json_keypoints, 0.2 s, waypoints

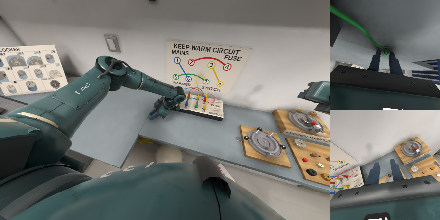R 513 -343 1175, 78 -21 -59, -26 -97 -1, 30. L 471 224 921, -23 64 -74, -94 -34 0, 24. Base. Head 18 47. Camera 105 24 1410, 65 21 -73, 31 -95 0
{"right": {"points": [419.5, -318.1, 1245.6, 519.9, -319.1, 1175.4, 507.0, -366.9, 1175.1]}, "left": {"points": [497.8, 147.6, 1008.9, 450.1, 216.7, 920.5, 491.0, 231.4, 920.5]}, "base": [0.0, 0.0, 0.000], "head": [0.314, 0.820]}

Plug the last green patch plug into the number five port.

{"right": {"points": [419.8, -317.9, 1245.4, 520.2, -319.0, 1175.2, 507.2, -366.8, 1174.9]}, "left": {"points": [498.4, 148.4, 1005.9, 450.9, 217.2, 917.1, 491.9, 231.9, 917.2]}, "base": [-0.1, 0.0, 0.000], "head": [0.311, 0.818]}
